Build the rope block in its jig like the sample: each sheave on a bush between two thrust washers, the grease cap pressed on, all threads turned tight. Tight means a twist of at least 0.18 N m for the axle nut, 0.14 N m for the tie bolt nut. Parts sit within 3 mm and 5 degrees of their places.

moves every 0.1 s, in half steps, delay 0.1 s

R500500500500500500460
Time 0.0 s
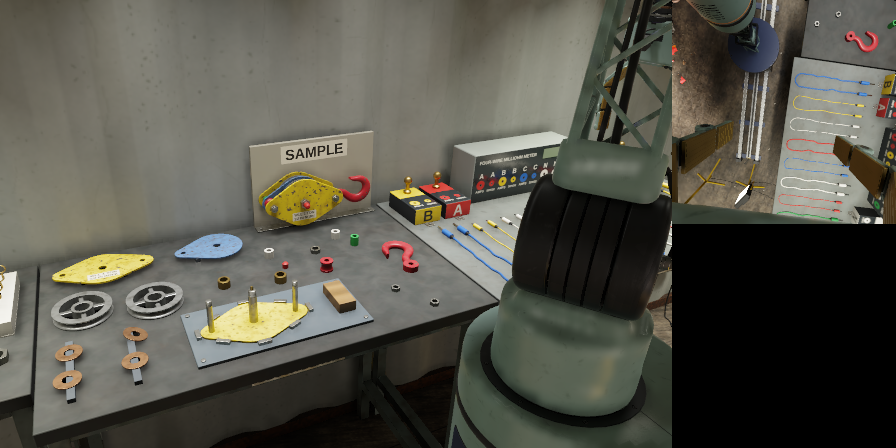C526 R657585523500600500459500591176e609427445

R486500503500504500460
R464502505500510500460
R433502510500520500500
R408502516500528500460
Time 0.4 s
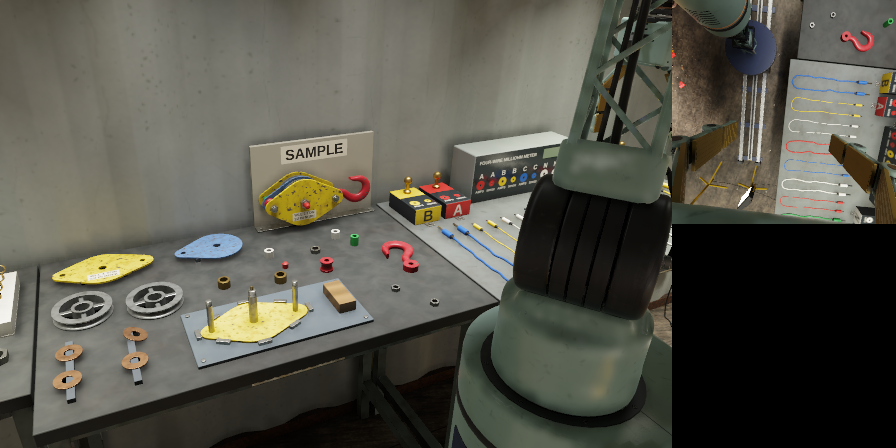C526 R650586524500600500467500594151e605426445

R393502517500532500460
R387504517501534502460
R389504517501534502460
R389504519501534504460
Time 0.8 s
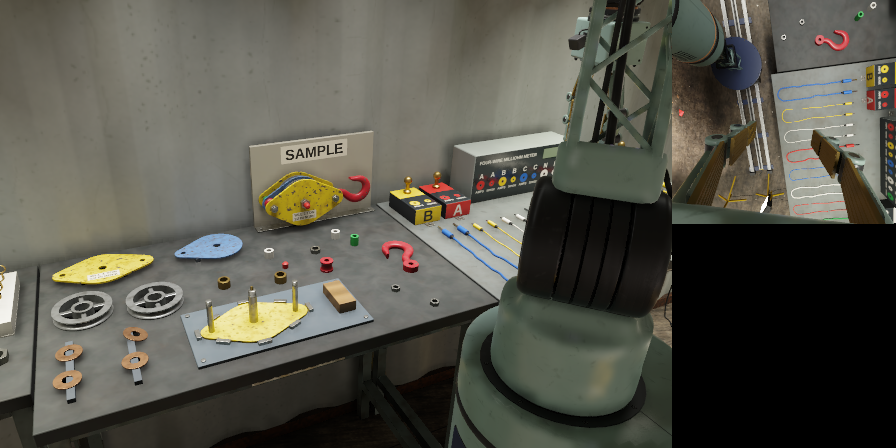C526 R628587527502600500491500600093e594424445

R387504519501532504460
R389504517500532504460
R387504519500534504500
R387504519501534504500
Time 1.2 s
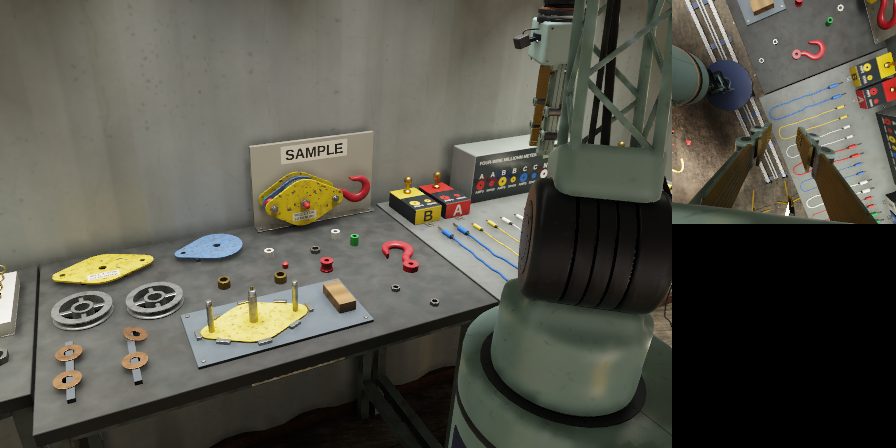C526 R605587531502600499515500599038e584423446

R387504519502534506500
R387504517502534506500
R389504519500534506500
R387504517500534506500
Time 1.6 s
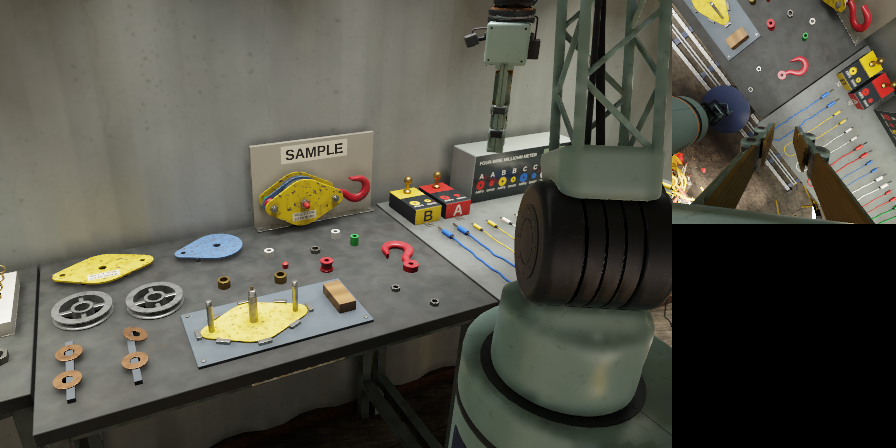C526 R581588535502600500539499592039e574423448

R387504519500534504500
R387504519501534504500
R387504519502534506500
R389504517502534506500
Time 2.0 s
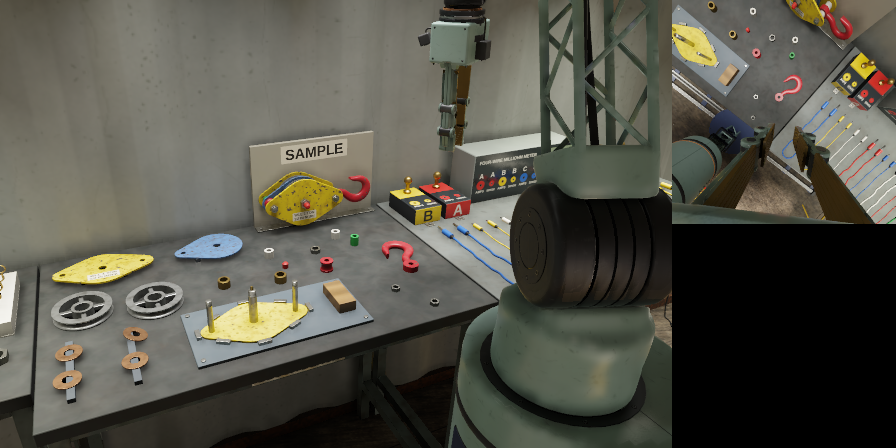C526 R558589539502600500560499580039e564425452

R389504519500534506500
R387506519500534504500
R387504519500534504500
R386504520501534504500
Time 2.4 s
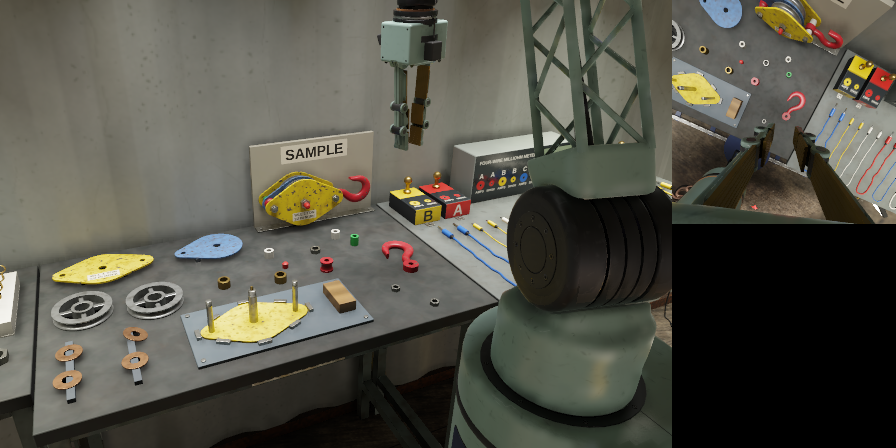C526 R532590543502600499580499560039e554428456

R392504520502532506500
R402504518502528506500
R423504512500522506500
R448504509500516504500
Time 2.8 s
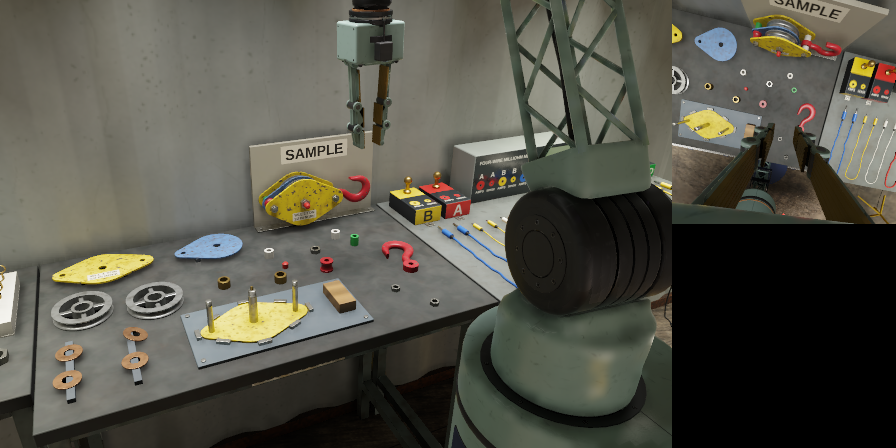C526 R513591545502600499590499543039e544431459

R474500506
R491500504501504504500
hold
hold
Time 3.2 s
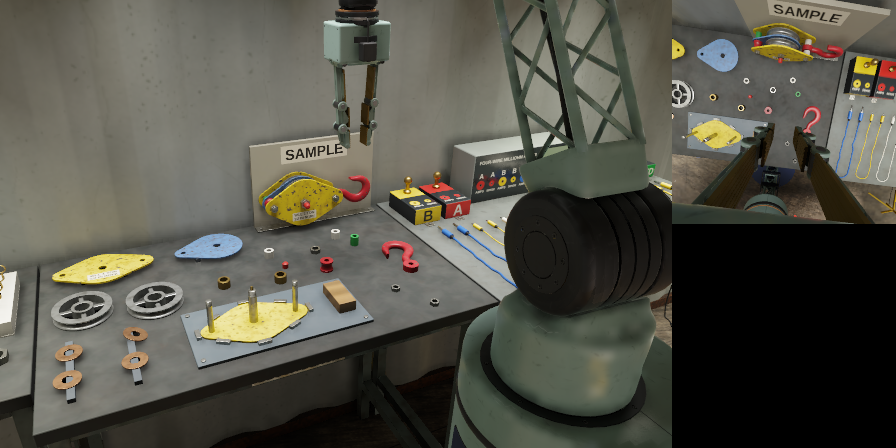C526 R511591546501600500591499541039e542432460

hold
hold
hold
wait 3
R500510500e500510500
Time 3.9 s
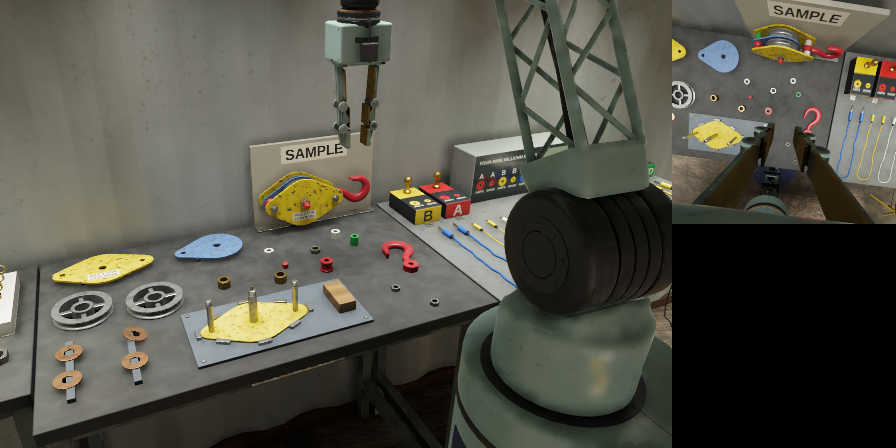C526 R511591546500600500591500541039e543431460

R500526500e500526500
R500544500e499542503
R500554500e498548505
R500554500e498548505
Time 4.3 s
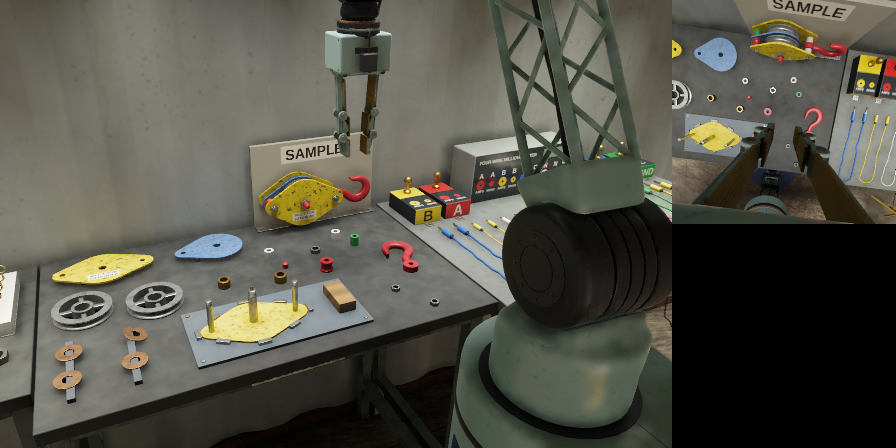C526 R511599546500600500591500541039e543439461

R500546500e501544502
R500540500e502542499
R500540500e501542497
R500536500e502542495
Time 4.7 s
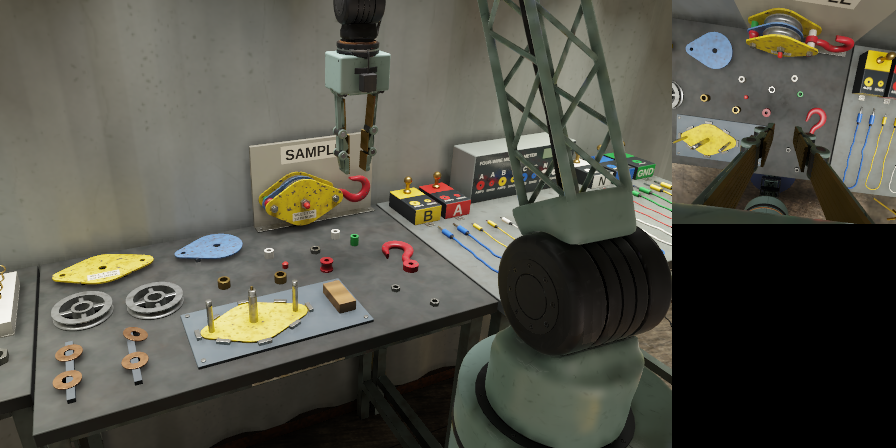C526 R511609546500600500591500541039e542448461

R500520500e503528492
hold
hold
hold
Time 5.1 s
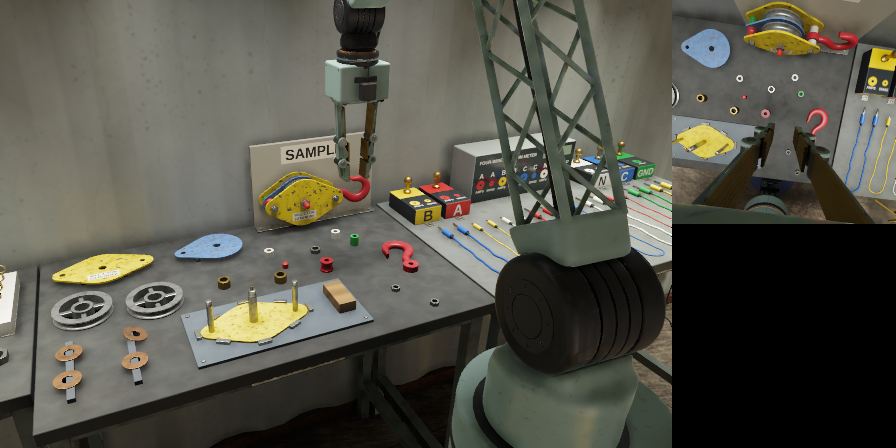C526 R511610546500600500591500541039e543451460

hold
R496514512
R490528530
R484550553
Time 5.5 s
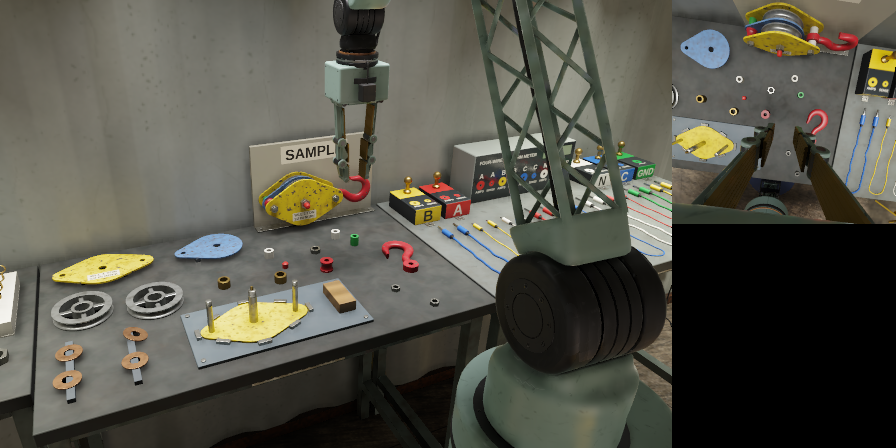C526 R510614550500600500591500541039e542453463

R482560565
R480570572
R478572572
R480574572
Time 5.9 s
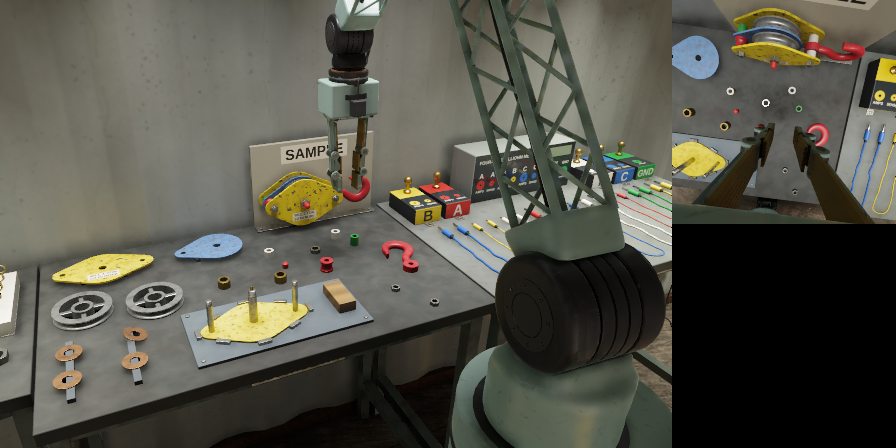C526 R506628565501600498591500541039e536465479

R479576570
R482580565
R482582560
R486580548
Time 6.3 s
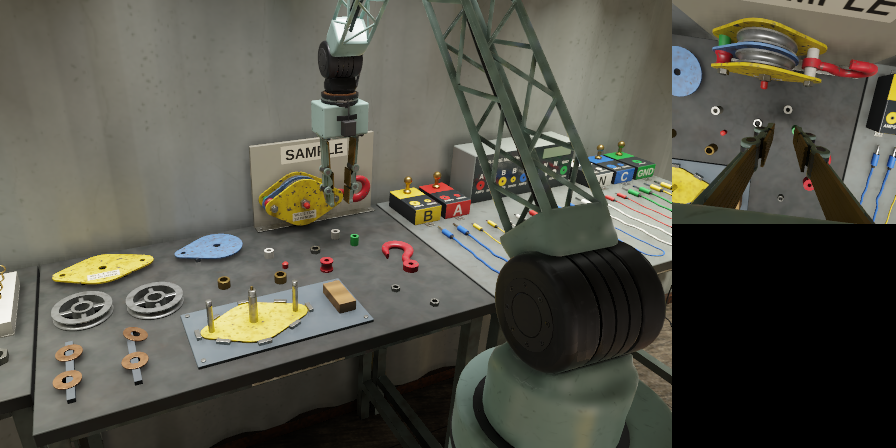C526 R502645578501600498591500541039e531480495

R490572536
R496552519
R499534509
R501514502
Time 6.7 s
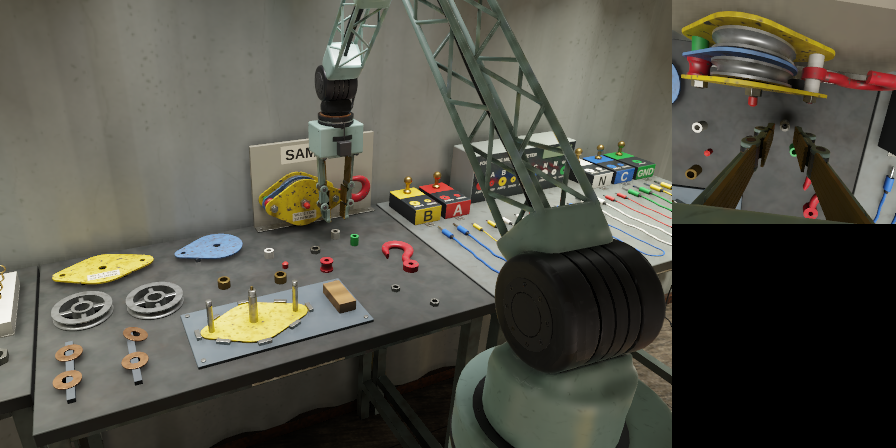C526 R501655581500600499591500541039e529488502

hold
hold
R500500500
hold
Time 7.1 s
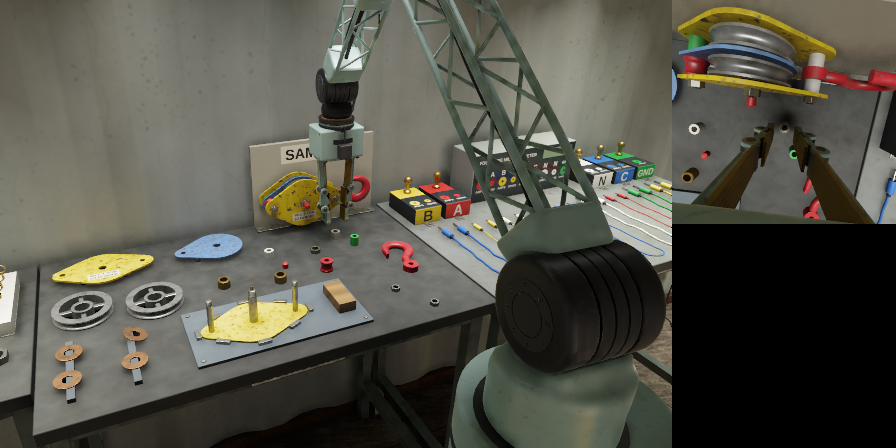C526 R501655581500600500591500541039e529488501

hold
hold
R502518499
R502536499
R502546499
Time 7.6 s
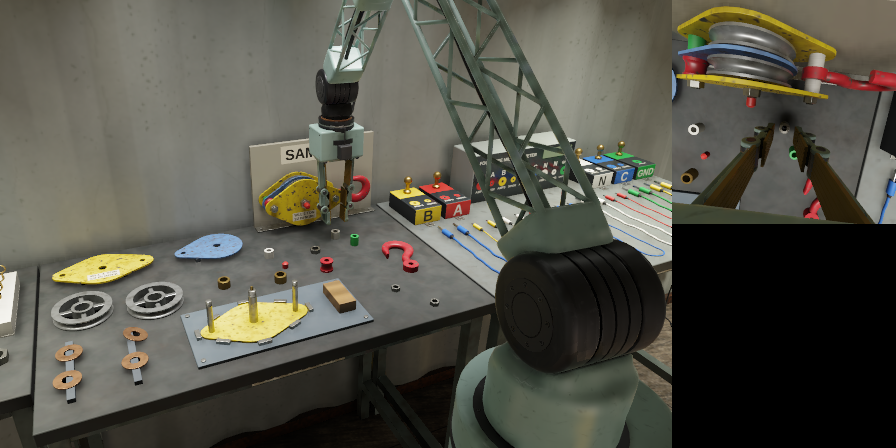C526 R501657581500600500591500541039e529490503

R500542500
R500532500
R500524500
R500508500
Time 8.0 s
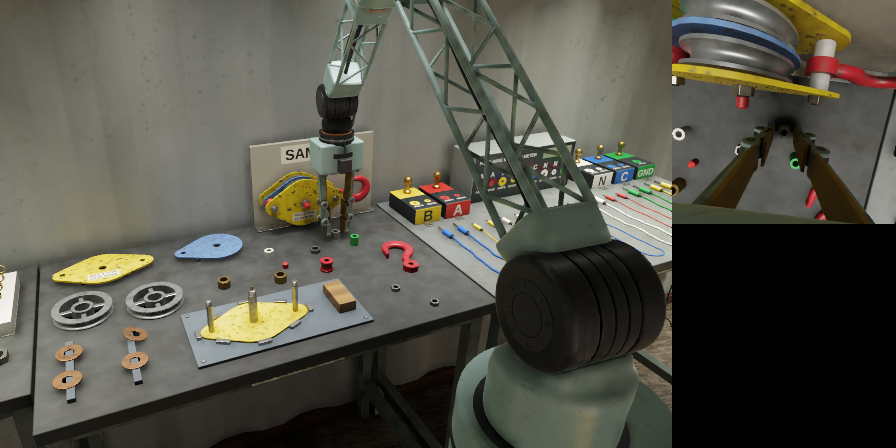C526 R501666581500600500591500541038e528494506

hold
hold
R500500500
hold
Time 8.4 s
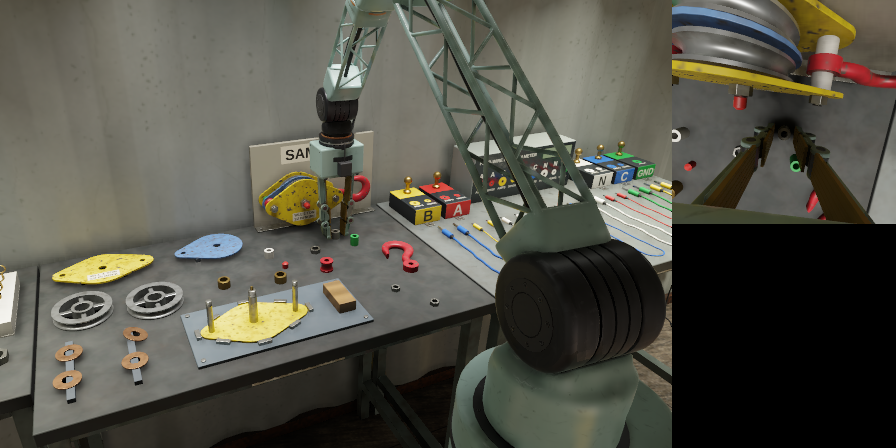C526 R501666581500600500591500541038e528494506

hold
R500500500500500500472
hold
hold
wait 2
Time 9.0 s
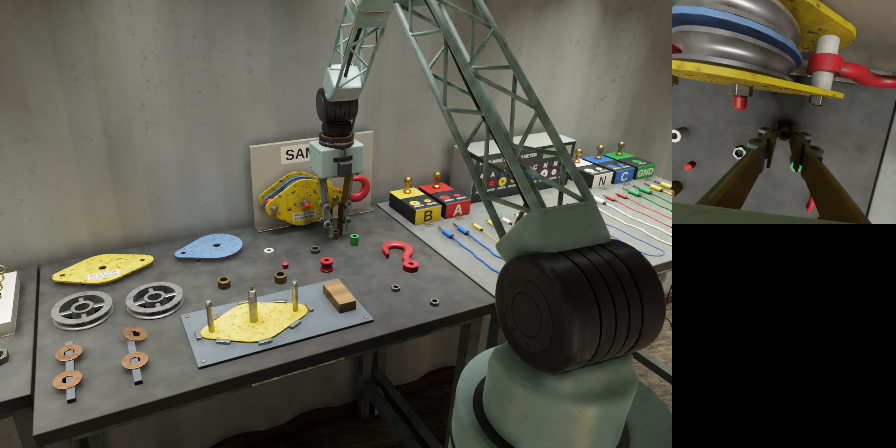C526 R501666581500600500591500541022e528494506

hold
R500496500
R500478500
R499454496
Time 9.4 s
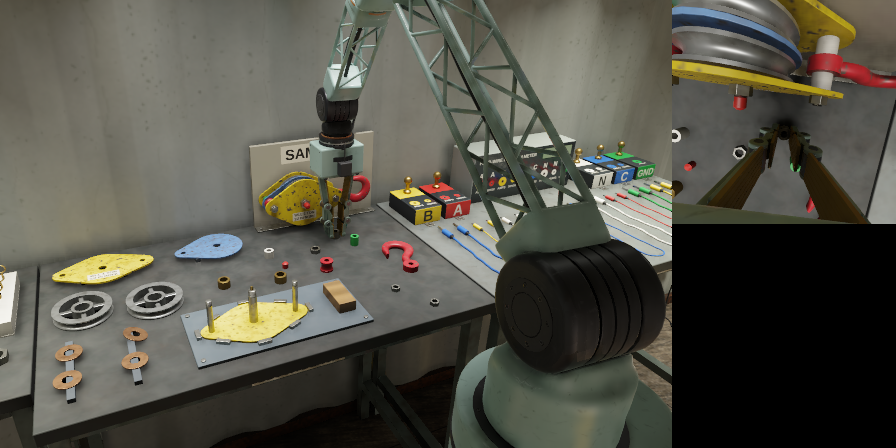C526 R501664581500600500591500541021e528493506

R495424482
R493410464
R486412441
R481428422
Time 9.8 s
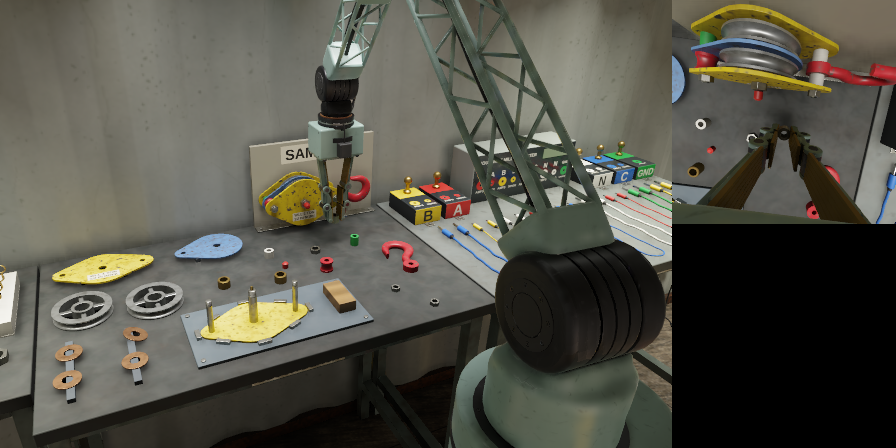C526 R500648575499600501591500541021e529481495

R475448405
R474462397
R472476393
R474484392
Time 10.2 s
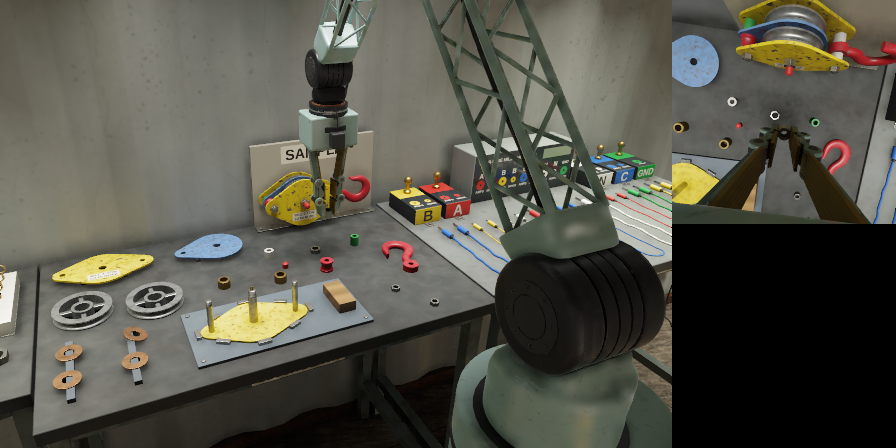C526 R495639554500600502591499541021e528468479

R473490390
R473496388
R473500388
R473502390
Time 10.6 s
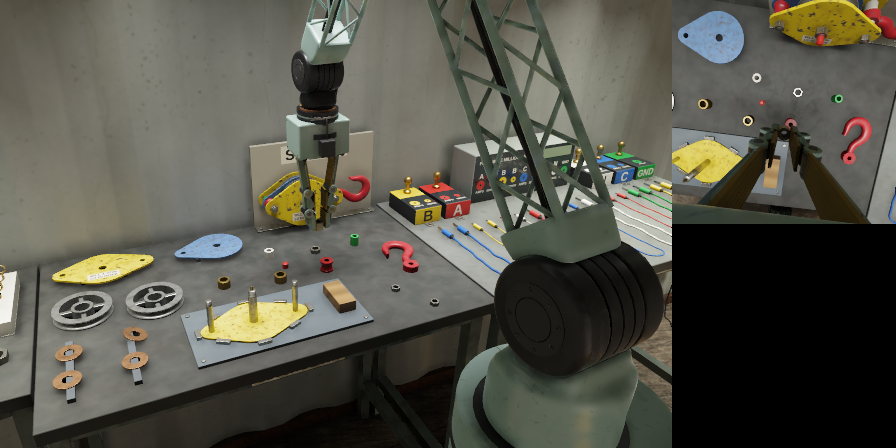C526 R489638532500600502591499541021e524460466

R473502390
R473500388
R473500388
R473502390
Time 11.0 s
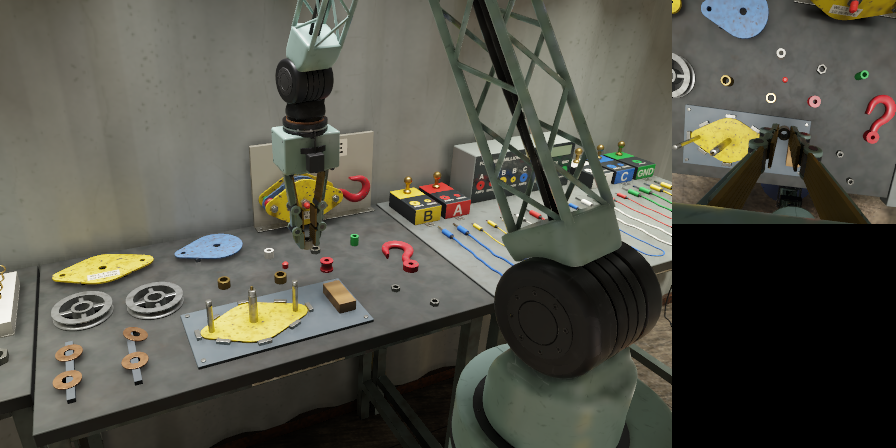C526 R484638509500600502591499541021e521455454

R475508400
R479514416
R486518447
R493522475
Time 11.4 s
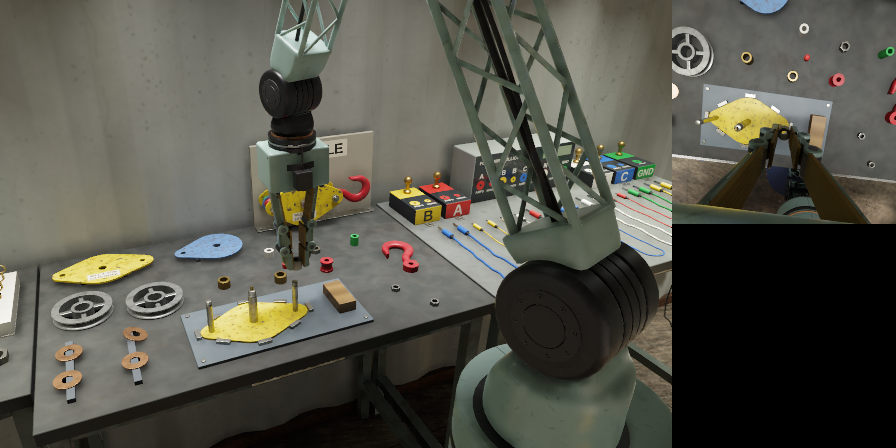C526 R479640492500600502591499541021e517452446

R497516493
hold
hold
hold
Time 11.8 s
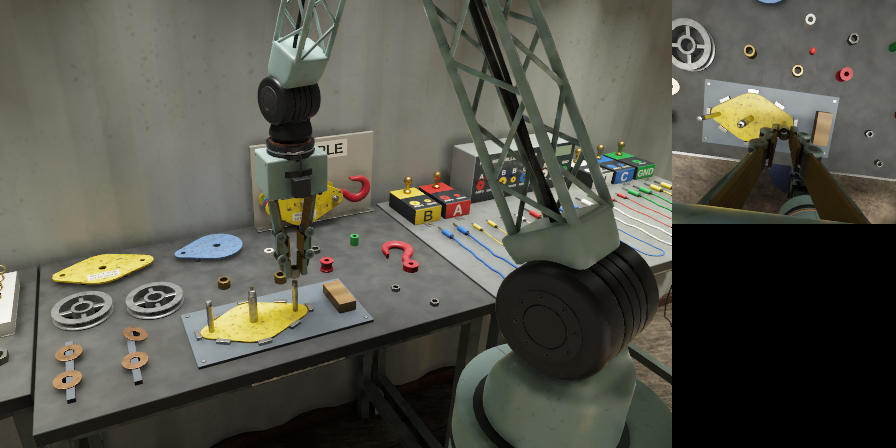C526 R479642491500600500591500541021e516454448

hold
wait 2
R501508497
R503516497
R501522497
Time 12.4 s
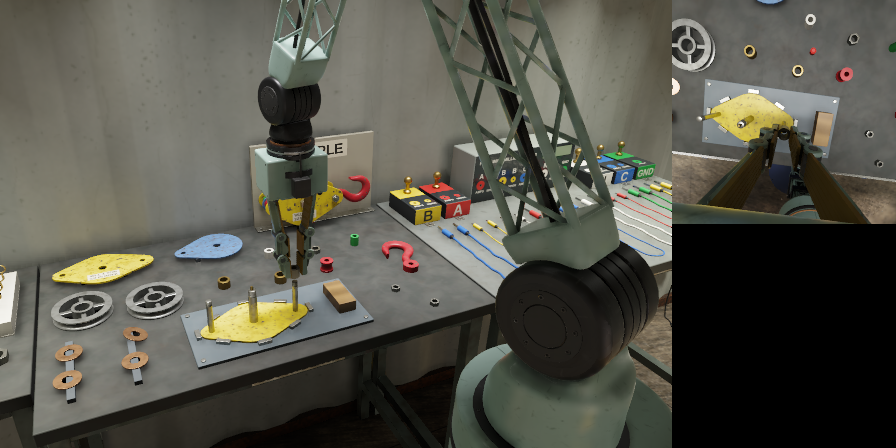C526 R479643491500600500591500541021e515454449

R500526500
R500536500
R500546500
R500554500
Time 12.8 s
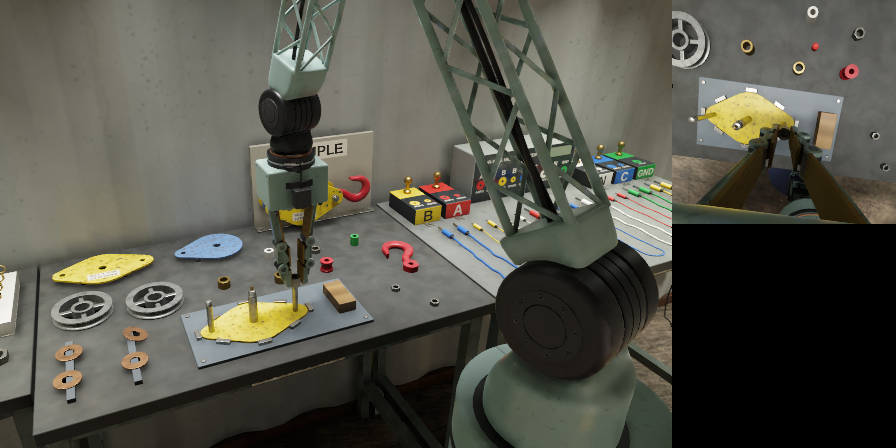C526 R479651491500600500591500541021e511459454

R500556500
R500550500
R500538500
R500526500
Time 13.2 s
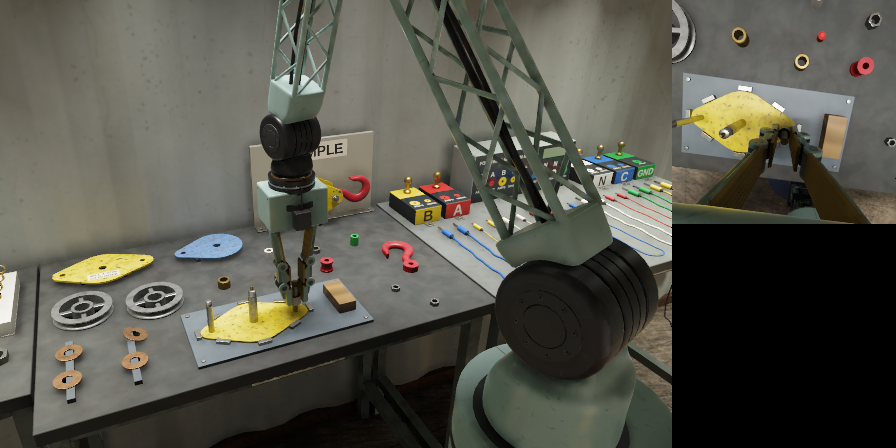C526 R479661491500600500591500541021e505465461

R500514500
R500506500
hold
hold
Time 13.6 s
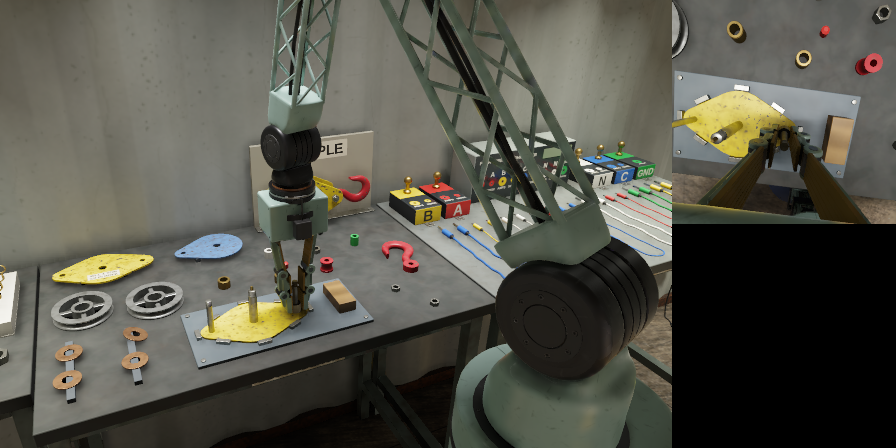C526 R479663491500600500591500541021e504467462

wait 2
R500500500500500500517
hold
R500498500
R500494500
R500474500
R500450500
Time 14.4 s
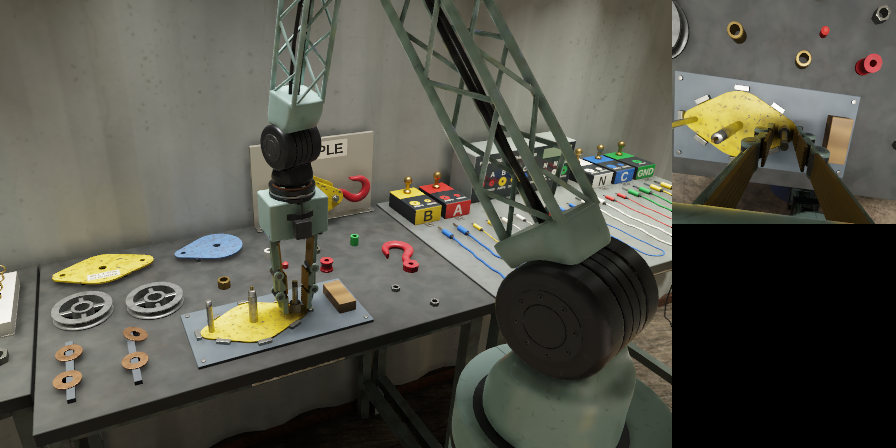C526 R479662491500600500591500541038e505465461

R501418497
R502402499
R507406506500502500500
R517426517500504500500
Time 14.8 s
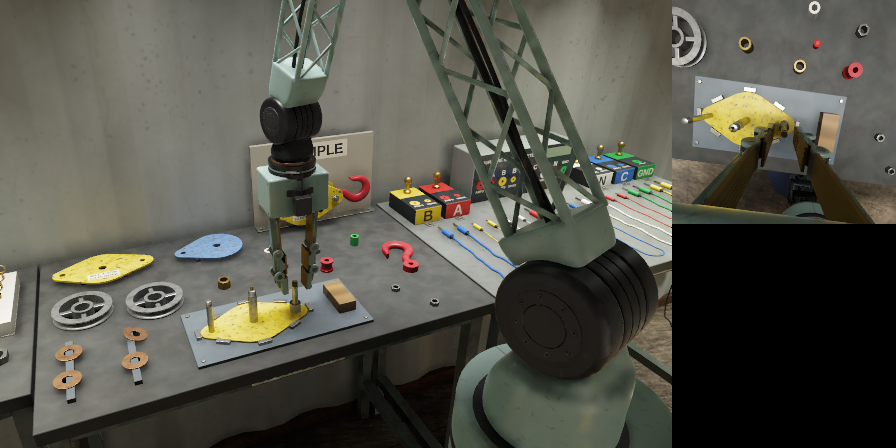C526 R480645491500600501591500541038e516454448

R541456540497512499500
R564478561497522499500
R579496577497528499500
R586500579499528498500
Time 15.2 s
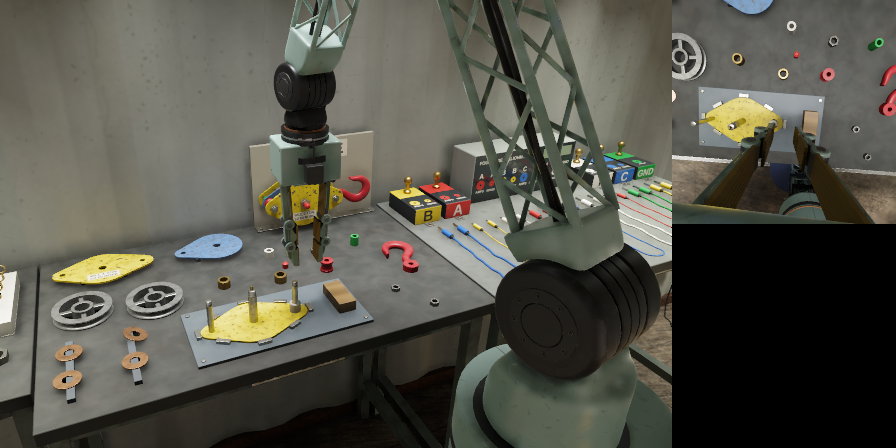C526 R489637500499600499595501530038e526451451

R586500581501528497500
R586502581503528497500
R586500581503528497500
R586502581503528497500
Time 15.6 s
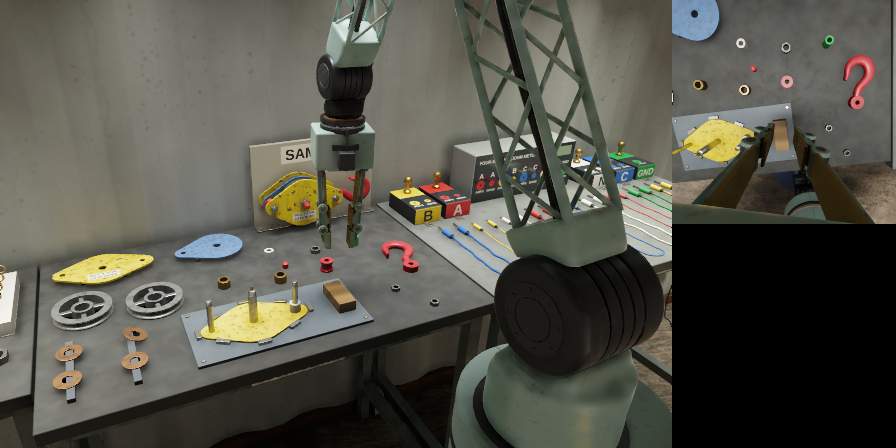C526 R507636516498600499599502511038e537453460

R586500581503528497500
R586502579502528495500
R586502581502528495500
R586502581503528497500
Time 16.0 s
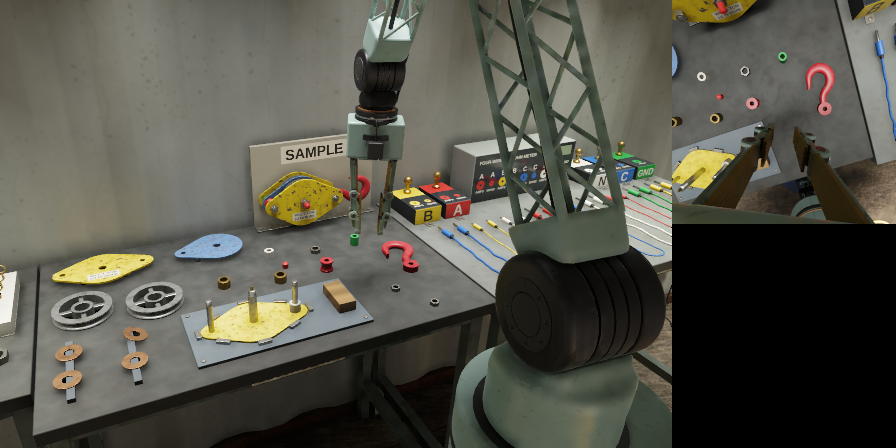C526 R526637535498600498599501488038e547456469

R588502580503528497500
R585506577503528497500
R571530567502524495500
R554552552504518494500
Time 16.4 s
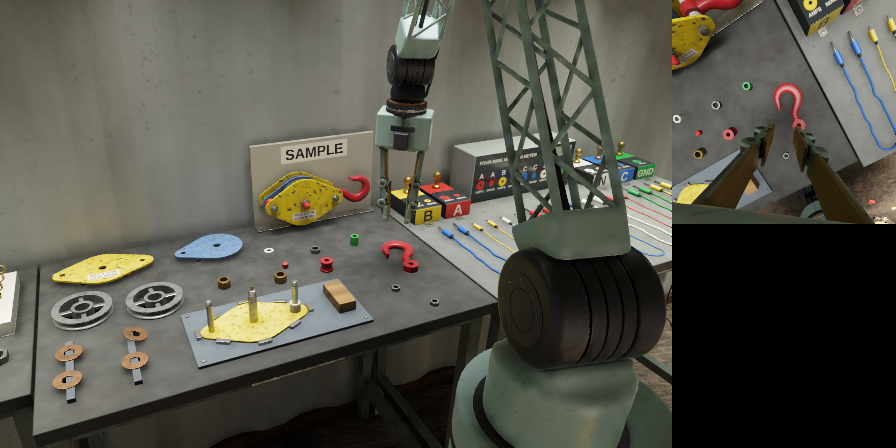C526 R542637549498600498596502471038e556461479

R530578529
R513586512
R501572502504500499500
R498546501
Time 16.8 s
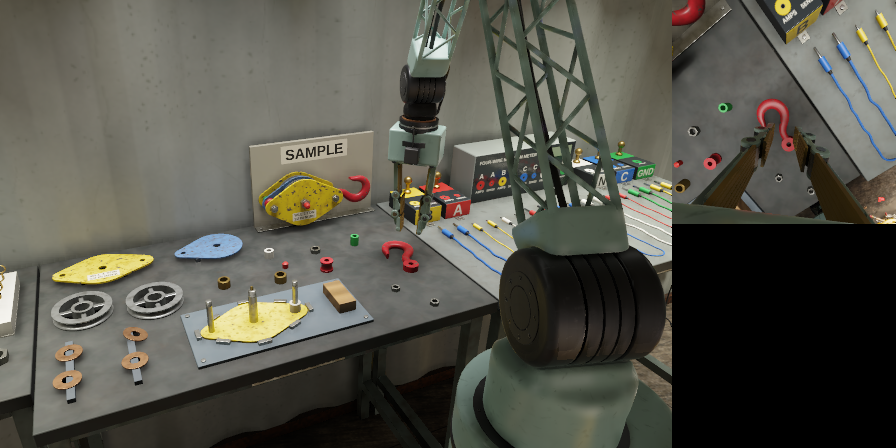C526 R547653554499600499594500466038e556471491

R499520498
hold
hold
hold
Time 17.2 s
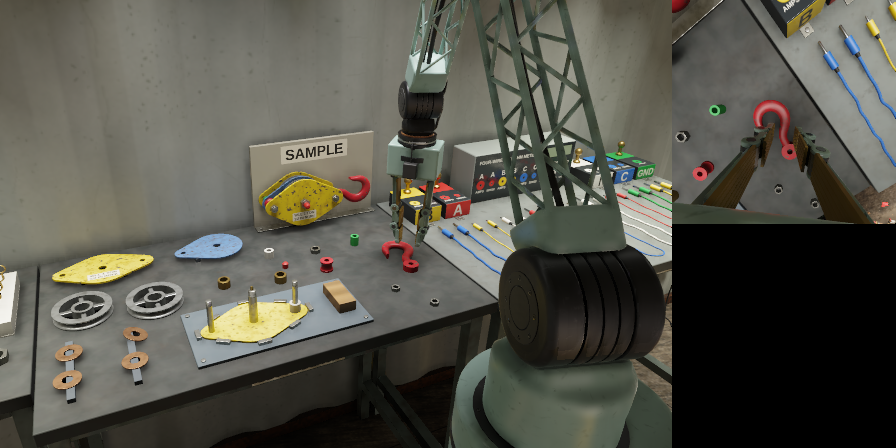C526 R547657554500600500594500466038e556472492

hold
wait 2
R501518502
R501536502500498500500
R501548502
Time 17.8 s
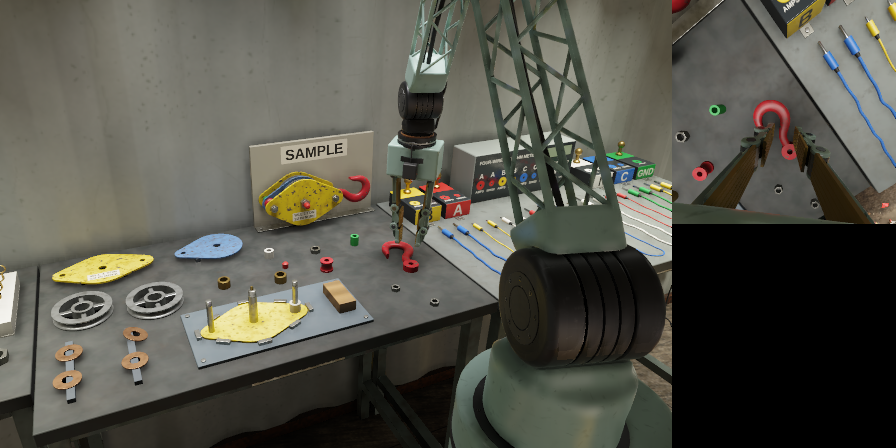C526 R547659554500600500594500466038e556474494

R500544500
R500532500
R500522500
R500510500
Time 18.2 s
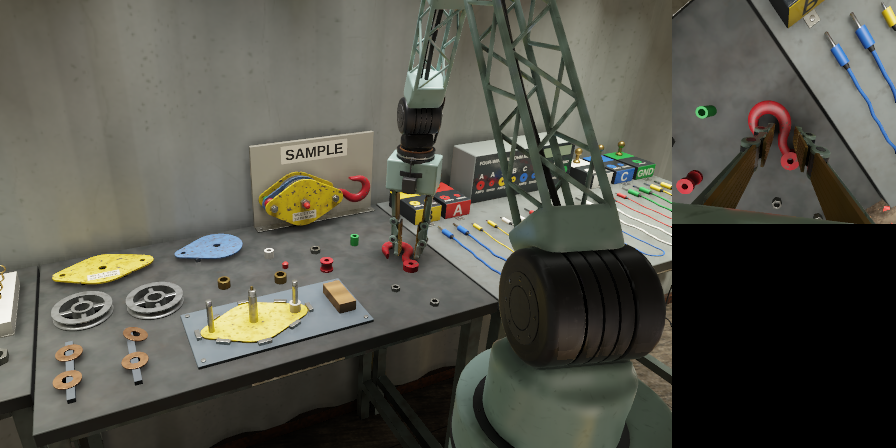C526 R547667554500600500594500467038e555479499

hold
hold
R500500500500500500472
hold
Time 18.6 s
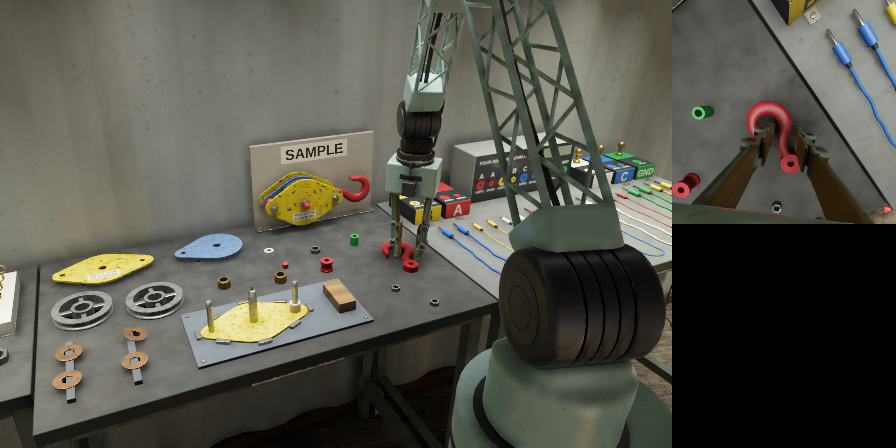C526 R547668554500600500594500467038e555479499

hold
hold
hold
hold
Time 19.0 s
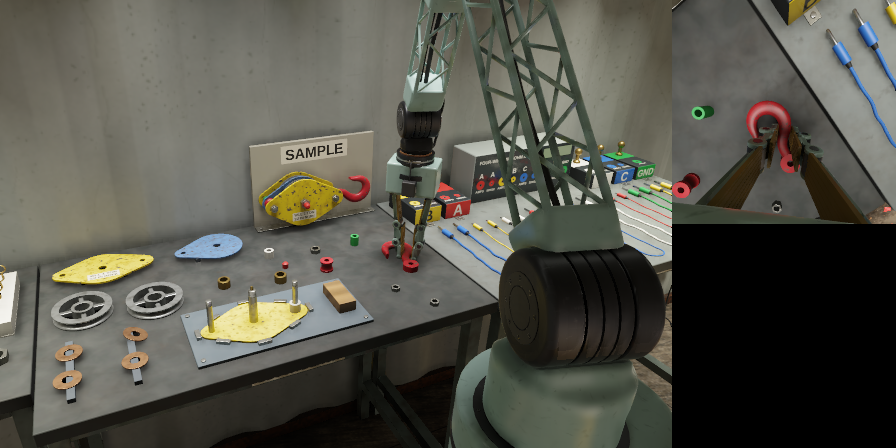C526 R547668554500600500594500466023e555479499

R500496500
R500480500
R497456499
R489424489
R481404479500502500500
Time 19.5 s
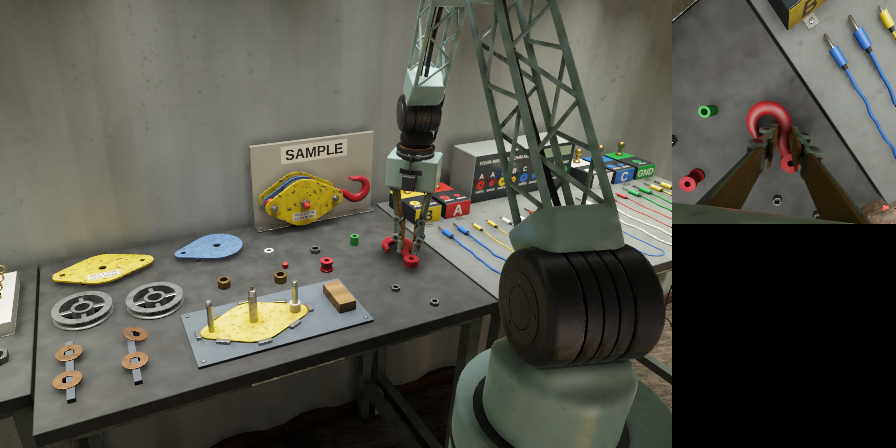C526 R546660554500600500594500467023e555474494

R472408466500514500500
R462428457500530500500
R452450448500544500500
R448460441498552501500
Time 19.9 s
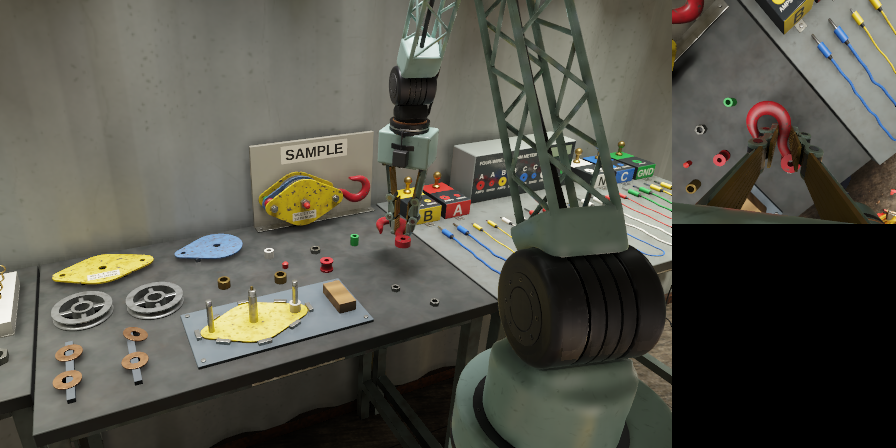C526 R539645545501600501586500449023e551462479

R440468433497554503500
R434476427497554503500
R430482422499552503500
R429488420499548503500
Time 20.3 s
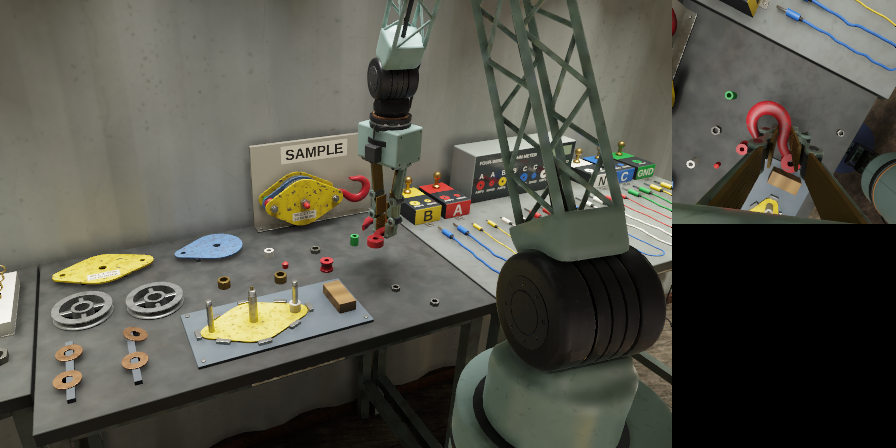C526 R526640530501600502560501420023e544456468

R428494418497550503500
R428498418497552503500
R428498418497554503500
R428498418497552503500
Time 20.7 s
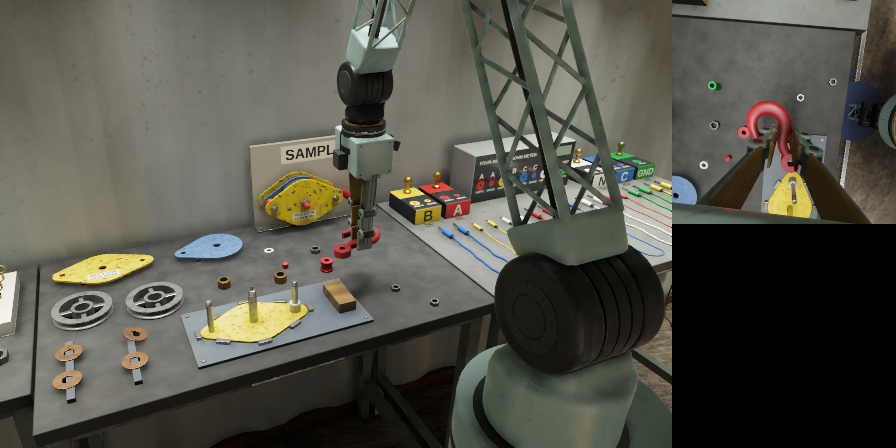C526 R509640511501600502521502402023e535453459

R426498419497550503500
R429500420497548503500
R440504433497544503500
R454510447497538503500
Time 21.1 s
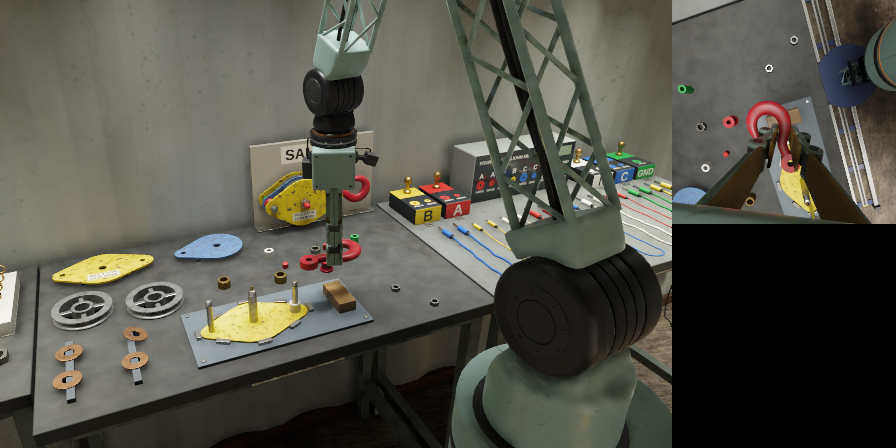C526 R497640497502600502491502400023e526451450

R472516470497524503500
R489516487497510503500
R499512498
hold
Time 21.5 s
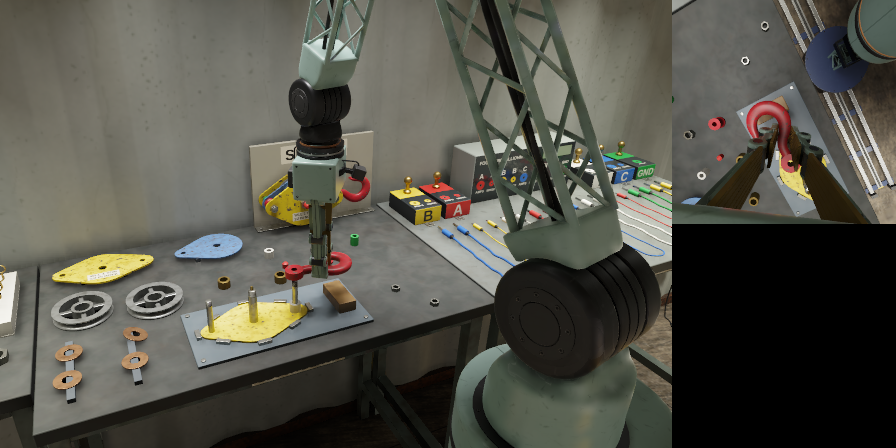C526 R493644493500600500480500402023e523453451

hold
hold
hold
hold
hold
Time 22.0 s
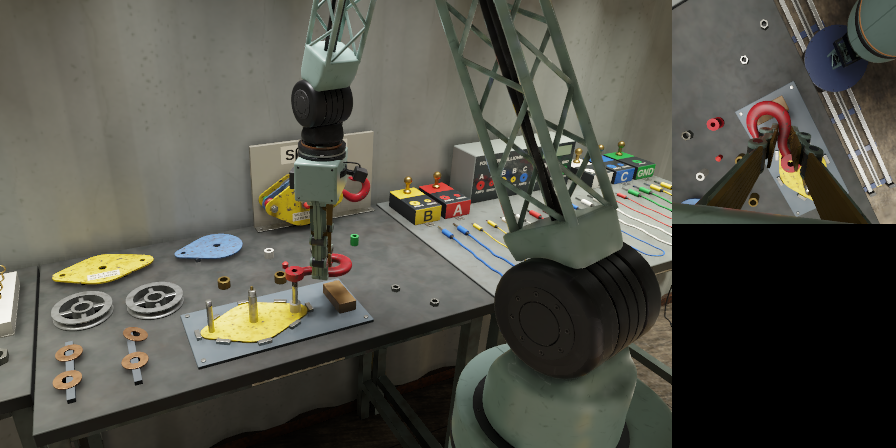C526 R493644493500600500480500402023e523453452

R500504500504502499500
R500512500507502497500
R499518498
R499522498
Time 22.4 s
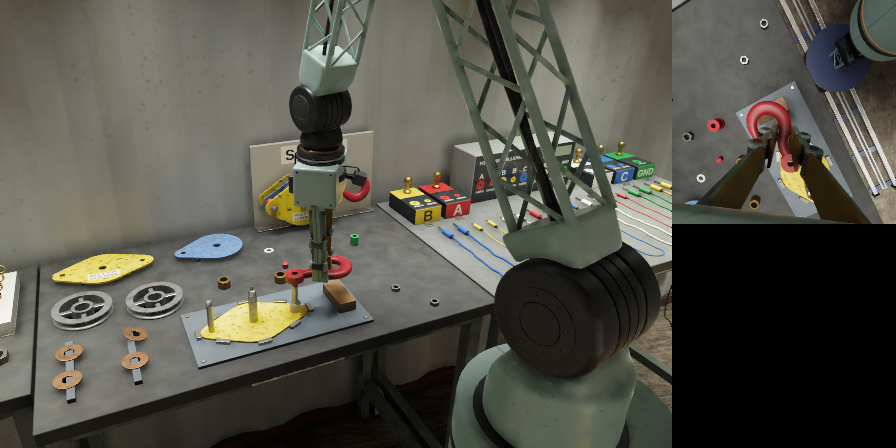C526 R493647493501600503479503402023e520454452

R500534500
R500544500
R500546500
R500540500
